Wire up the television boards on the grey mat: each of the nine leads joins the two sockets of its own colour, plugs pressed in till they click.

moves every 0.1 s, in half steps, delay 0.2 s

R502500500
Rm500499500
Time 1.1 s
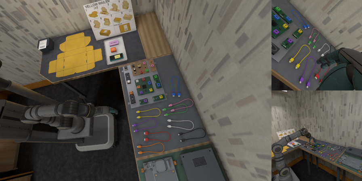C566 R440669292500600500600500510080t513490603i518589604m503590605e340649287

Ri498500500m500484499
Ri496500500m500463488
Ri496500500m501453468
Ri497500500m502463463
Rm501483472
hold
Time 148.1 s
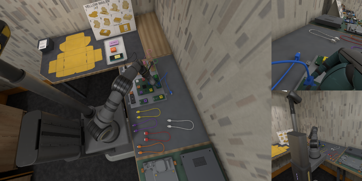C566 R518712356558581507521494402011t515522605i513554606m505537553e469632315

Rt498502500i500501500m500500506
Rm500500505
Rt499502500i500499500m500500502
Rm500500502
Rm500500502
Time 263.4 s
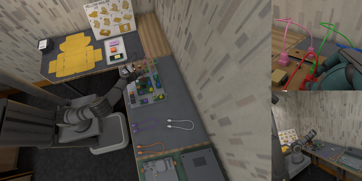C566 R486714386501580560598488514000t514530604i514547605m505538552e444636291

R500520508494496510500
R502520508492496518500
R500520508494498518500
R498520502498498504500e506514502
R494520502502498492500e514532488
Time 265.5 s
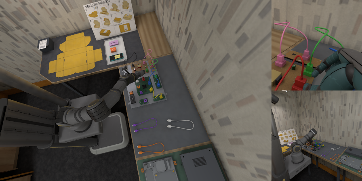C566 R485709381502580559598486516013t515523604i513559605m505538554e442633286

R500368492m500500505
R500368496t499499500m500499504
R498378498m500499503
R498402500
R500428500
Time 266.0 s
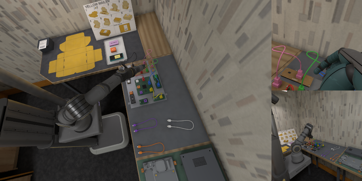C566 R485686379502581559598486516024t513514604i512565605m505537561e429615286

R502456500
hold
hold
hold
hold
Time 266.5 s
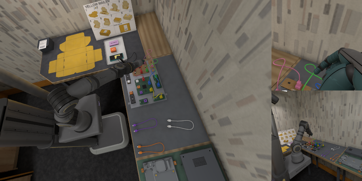C566 R485675379501580559598486516024t513514604i512565605m505537562e416605291

R500500498
B503498500
B513494500
B527487500
B540481499
B549476499
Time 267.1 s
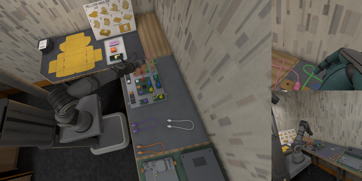C566 R488674378502580559598486516024t513514604i512565605m505537562e418605290

B553475499
B552475499
B547478499
B537482500
B524488500
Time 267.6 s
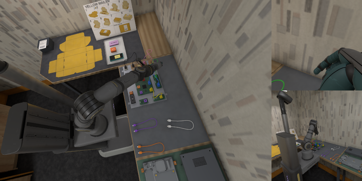C566 R517675372502580559598486516024t513514604i512565605m505537562e444605284

hold
hold
hold
hold
hold
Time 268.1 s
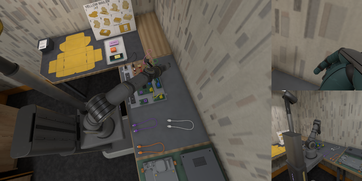C566 R525675370502580559598486516024t513514604i512565605m505537562e456605282

hold
hold
R502500498
R514500492500506500500
R541500475500520498500
R577502448498540498500e516510500
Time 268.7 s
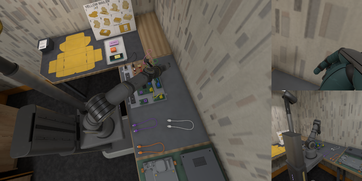C566 R526675369502580559598486516024t513514604i512565605m505537562e456605282

R614508408496562500500e524516501
R637520365490584504500e534522501
R642540317482604512500
R623560277472618521500
R582578248463628537500e548540507
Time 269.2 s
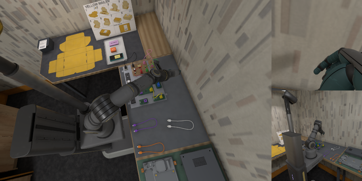C566 R545677354522582553597486482024t513514604i512565605m505537562e459607282

R526590238459630553500e550544509
R467592255456626569500e548546511
R417582290460616581500e548548513
R384566335468602589500e544550513
R368544385478588590500e538548511
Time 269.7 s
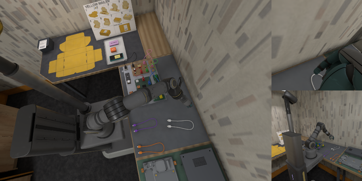C566 R555693305521597509554496416024t513514604i512565605m505537562e469615282

R372524429486574586500e534544511
R389508462494558576500e528538509
R414498482499544560500e522532508
R442494495501528542500e516524506
R468494499501516524500
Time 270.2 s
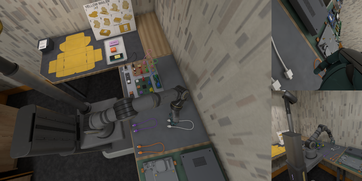C566 R530700285466594499503500400024t513514604i512565605m505537562e476623284

R486496500
hold
hold
hold
R502490500
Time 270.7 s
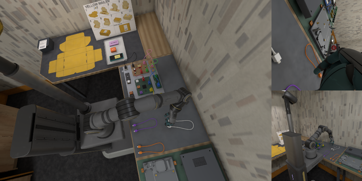C566 R524699285453588504493500400024t513514604i512565605m505537562e477626285

R508482502
R520470504
R534470507
R546486509498500502500
R550514509
R546554509
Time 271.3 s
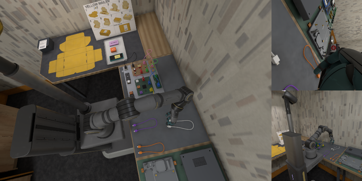C566 R526696286453588504493500400024t513514604i512565605m505537562e478627285

R536584507
R526594505
R516586502
R508562502
R504540500
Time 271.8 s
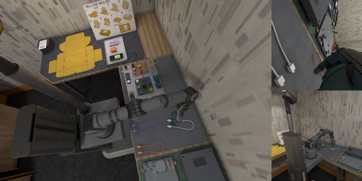C566 R535705287452588503493499400024t513514604i512565605m505537562e485642289

R502520500
hold
hold
hold
R498520500502502498500t500502500i501497500
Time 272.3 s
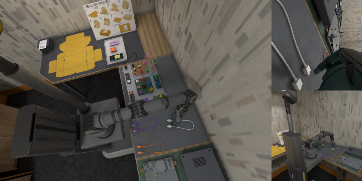C566 R536714288453588503493499400024t513514604i512565605m505537562e486648289

R496540500t500505500i501495500
R494548500502502498500i500495500
R496542500t500504500i500495500
Rt500504500i500495500
R498512500i500495500
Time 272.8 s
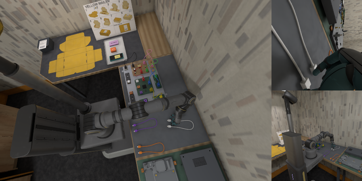C566 R535719288453588504492500400017t513518604i513560605m505537562e487650289

Rt500503500i500495500
Rt500504500i500495500
Ri500494500
Rt499504500i500494500
Rt500504500i501493500
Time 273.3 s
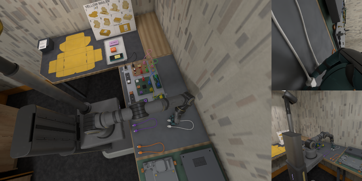C566 R535721288454589504492500400010t513523604i513554606m505537562e487651289

Rt500504500i501493499
Rt500502500i501493499
Rt500504499i501493498
Rt501509497i502489496m500500498
Rt501513496i502486494m500500497
R500496500
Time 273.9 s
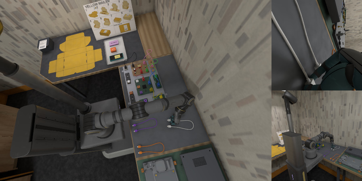C566 R535721288454589504492500400004t513525605i513549606m505537562e487651289

R500490498t501511497i502488496m500500497
R500472498498500498500t500507498i501492498
R498450496496500496500i501494498m500500497
R494424494492500492500i501493498
R490400490486498488500m500500498e472412503
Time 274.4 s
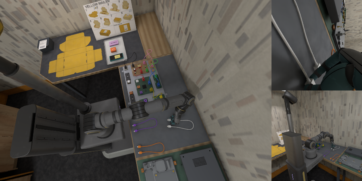C566 R535720288454589504492500400004t513526604i513548606m506537558e487650289

R484382486480498484500
R480368484474496479500
R476362479473496475500
R474360479473496471500
R472360481475494469500t501508498i501491497
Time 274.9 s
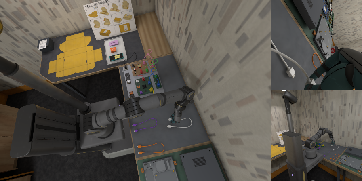C566 R533701286462592495493491401004t512526604i513548606m506537556e481633289

R468360483477494469500t502509498i502490497m500501499
R462360489479492468500t501506499i501493498
R456362493481492468500t501508498i501492497
R444376503483490466500t501507498i501493497
R434394511485490464500
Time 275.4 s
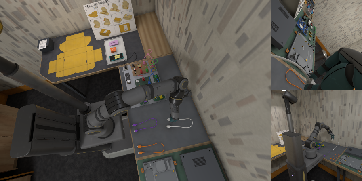C566 R528674282482596477493476403004t513526605i513548606m506538555e467614288

R422420520487488464500t501509497i501491497
R411446528489488462500t501507498i501493498
R403470538491486462500t501508498i501492498
R397484546495486462500t501509498i501490497m500500499
R395492552497486462500t501510497i502489496
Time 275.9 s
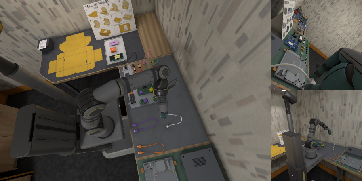C566 R516654284508594467493468406004t513526604i513548606m506538555e445601286

R395498554499486462500t501511497i502488496m500500498
R401506554501486464500t502513496i503487495
R411516554503486468500i502487495
R423530556505488472500
R435544559505488476500
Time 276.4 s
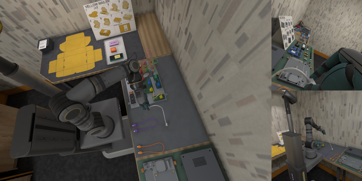C566 R496652294536587467494467406004t513526604i514548606m506538553e426596281

R447554561506490478500
R457562565506490480500
R462566571508488478500
R468568577511486476500
R474570585513484474500
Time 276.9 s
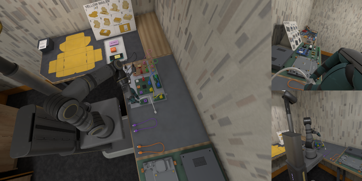C566 R484660307554580473496471404004t513526604i513547606m506538553e425596282

R476570593517482472500
R480570604519480470500
R480566610521480470500
R482562614523478472500
R485558616525478473500
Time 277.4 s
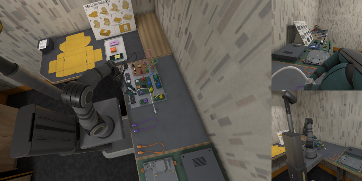C566 R479673324570570486502478402004t513526604i513547606m506538553e436600295

R489558616525478475500
R493558616525478475500
R496566610522480478500
R498578600518484482500
R498592584514488488500
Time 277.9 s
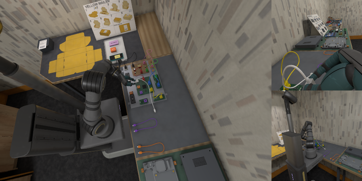C566 R476685348583556507513492401004t513526604i513547606m506538553e443611313

R499600562
R499594540
R500580522
R500560510
R500540504t501509498i501491497
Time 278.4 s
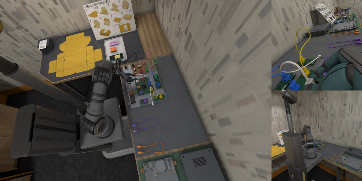C566 R475702365586548517520499402004t513526604i513547606m506538553e444628329

R502522500t501506498i501494498
R502510498t501507498m500500501
Rm500500502
hold
hold
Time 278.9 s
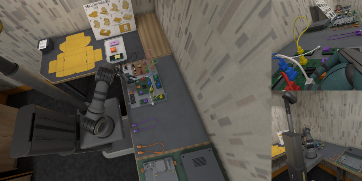C566 R475710366586547518521499402004t513526604i513548606m506538553e444634332

hold
hold
hold
hold
hold
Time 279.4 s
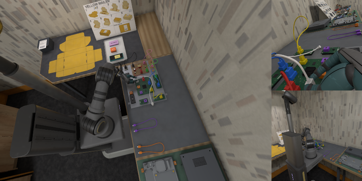C566 R475711366586548518521500402004t513526604i513548606m506538555e444634332

hold
hold
hold
hold
hold
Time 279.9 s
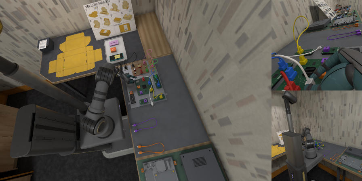C566 R475711366586548518521500402004t513526604i513548606m506538555e444634332

hold
hold
hold
hold
R500504498496500492500
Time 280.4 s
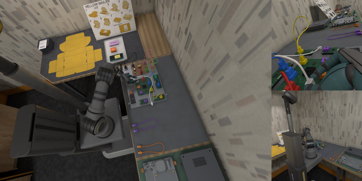C566 R475711366586548518521499402004t513526604i513548606m506538555e444634332

R500510498494500486500
R500512498
R500512498
R502510498
R502508498
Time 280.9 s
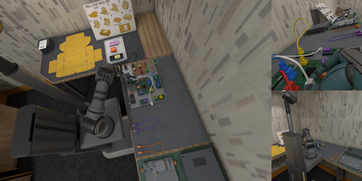C566 R475712366588544517521496402004t513526604i513548606m506538555e443637334

R502506498
hold
Rt499508498i501492497
Rt499509498i502491497
Rt499510497i502489496m500500499
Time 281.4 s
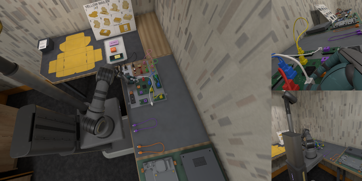C566 R475713366589542517520496402004t514526604i513548606m506538555e443638334

Rt499512497i502488496
R502502500496498506500t500518494i503482493
R502502500492494516500t501525490i504475488
R504502500487490526500t501525489i505474487m500500499
R506504500485488532500t501525489
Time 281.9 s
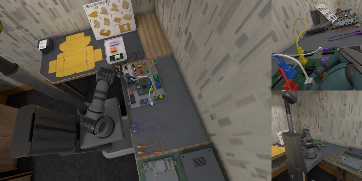C566 R475713366589543517521495402003t514527604i513548606m506538554e443638334

R510504500485490536500
R510504500487492538500
R506504500489496540500
R500504498491498540500
R494506498491498540500
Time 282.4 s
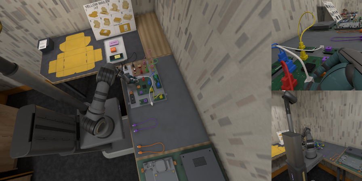C566 R476714366578560517528492404002t516528604i514548606m506538553e446633331

R494506498491498540500
R500504500493500532500t498523490i505473486
R506506502496500522500
R510506502
hold
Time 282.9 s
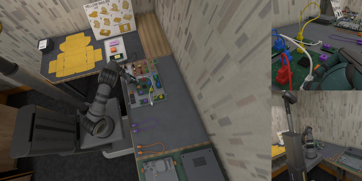C566 R475714366560579514531493405002t517528604i514548606m506538553e451629327

Rt496523490
hold
hold
R504510502t498529485i507467480
R506510502498500502500t498530484i507466478
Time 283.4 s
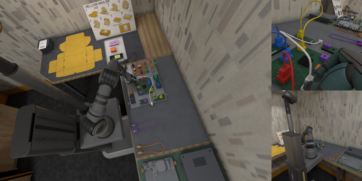C566 R475714366557581513531494405002t516528604i513548606m506538553e452629326

R502512502496500500500t498531484i507465478
R498514500494500500500
R496516500
R496518500
R502514500
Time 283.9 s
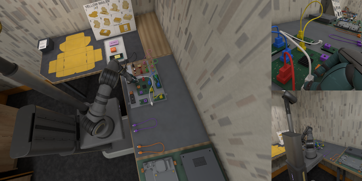C566 R475714366557581512530492405001t516529604i514548606m506538553e452630326

R504514500
R506514502
hold
Rt502531484i507465478
hold
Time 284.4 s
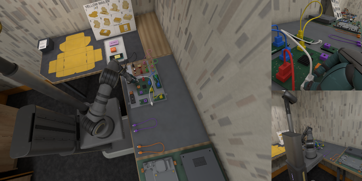C566 R475715366558581511530491405001t515529604i514548606m506538553e451631327

hold
R504502500t500516494i503481492
R502494498500500500500t499500500i501500500
R498492498t499499500i500501500
R494488496t499498500i499501500
R484482494t500498500i500501500
R474474493t500498499i500501499
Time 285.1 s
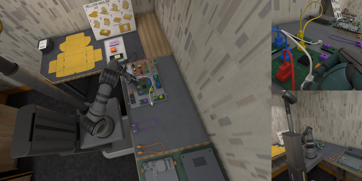C566 R475715366557581511531491405005t516527604i514551607m506538553e451631327

R468462491t499492500i500509498m500499503
R468448491t498487501i499513499m500498504
R474424493t498489501i499512500m500498506
R482402496t498494500m500500505
R488382496m499501505
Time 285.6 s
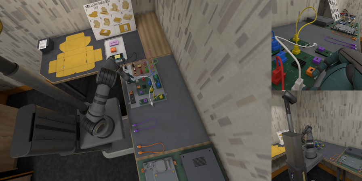C566 R470708365558581511531491405018t514518604i513560605m506536556e449627325

R494370496
R498370498
R500382498m500500501
R502408498
R502434498
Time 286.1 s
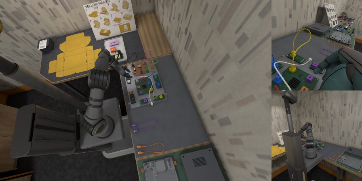C566 R468685365557581511531491405024t513514604i513565606m505537562e446615317

R502462498
hold
hold
hold
hold
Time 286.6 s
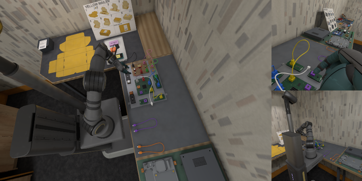C566 R468674365557581511531491405024t513514604i513565606m505537562e443611313

B496500500
B484500500
B468501500
B454501499
B447501499
B448500499
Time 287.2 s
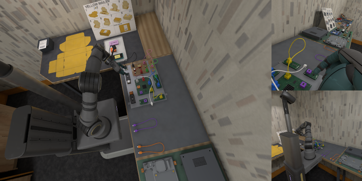C566 R460675363557581511530491405024t513514604i513565606m505537562e437611311

B456500500
R504500498 B470500500
B487501500
hold
hold
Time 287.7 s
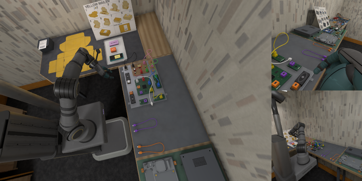C566 R437674358558581511530491405024t513514604i513565606m505537562e414611306

hold
hold
hold
hold
hold
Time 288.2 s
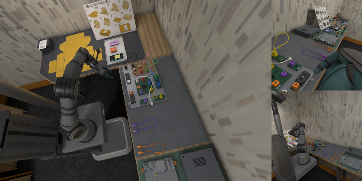C566 R438674359558581511530491405024t513514604i513565606m505537562e414611306

R506502498498498502500
R518508496494490504500
R534516493486480510500
R554526487478468516500e504490482
R574534479468456521500e504486476
R591542470455444527500e505484470
R601548456445434531500e509482466
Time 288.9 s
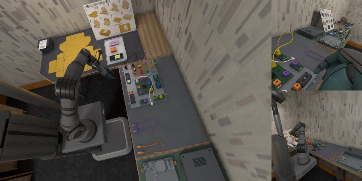C566 R442677358553584510539487409024t513514604i513565606m505537562e415610305

R607552440435426535500e509482462
R605554424429420539500e507480458
R602554410423418541500e505480456
R590552398423418541500e501480456
R578548391423420541500e499482458
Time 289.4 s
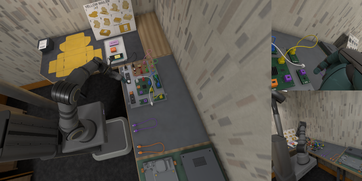C566 R461687349532595496577471443024t513514604i513565606m505537562e416607299

R564542391429424539500e497482460
R550536397435432537500e497486466
R536530411445444531500
R523524428458456525500
R513516450472470515500
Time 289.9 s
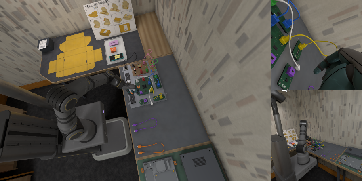C566 R475696328518590461598482504024t513514604i513565606m505537562e416603291

R507508472
R504504486494492504500
R502500494
hold
hold
